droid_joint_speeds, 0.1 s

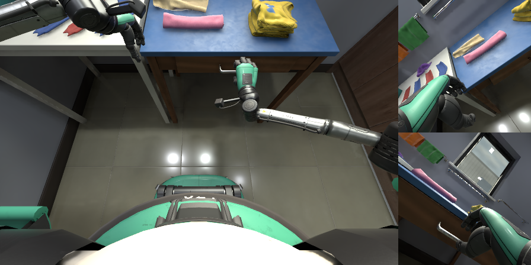R joints 56 47 -86 99 -46 -60 114, 609 -155 709, 74 0 -68, 68 -1 74, 31, tips 15 24 125, 21 69 125, 4 70 126, -12 70 122, -27 73 109. L joints 92 60 -85 111 51 -63 61, 586 197 834, 5 -5 -100, -100 0 -5, 56, tips 15 -11 124, 21 -82 125, 4 -82 125, -13 -83 122, -28 -85 109. Torso joints 163. Base. Head 0 56. Camera 164 0 1177, 35 0 -94, 0 -100 0

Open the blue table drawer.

[-0.03, -0.03, -0.01, -0.13, -0.19, 0.06, 0.20, 0.68, 0.000, 0.000, 0.000, 0.000, 0.000, 0.000, 0.000, 0.000, 0.000, 0.000, 0.000, 0.000, 0.000, 0.000, 0.000, 0.00, 0.00, 0.00, 0.00, 0.00, 0.00, 0.00, 0.42, 0.000, 0.000, 0.000, 0.000, 0.000, 0.000, 0.000, 0.000, 0.000, 0.000, 0.000, 0.000, 0.000, 0.000, 0.000, -0.001, 0.000, 0.000, 0.00, 0.00, 0.00]
